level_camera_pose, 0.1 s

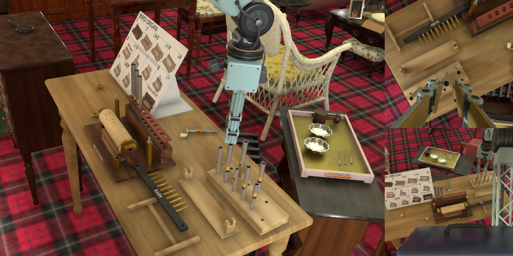R 154 656 940, -1 100 1, 8 -1 100, 27. Camera 1648, 4 57 82, 100 -7 0
R538664485499600501508499600027

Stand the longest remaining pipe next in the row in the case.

R540665484501600500506500600027
